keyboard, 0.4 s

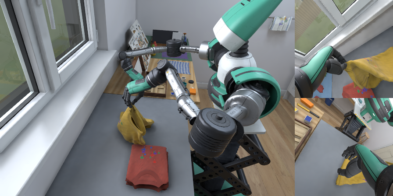R -36 635 1038, -3 100 -7, 92 0 -38, 46, tips 15 16 124, 22 77 125, 4 77 125, -12 78 122, -28 80 109. L -45 498 704, -16 99 1, 99 16 -6, 0, tips 15 -45 121, 16 -59 126, 5 -57 126, -12 -50 122, -28 -52 109. Base. Camera 783, 2 56 83, 100 -4 0

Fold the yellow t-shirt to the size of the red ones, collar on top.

R> d14 f11 s11 i2 q4 l1 x1 L> a5 f36 s28 l1
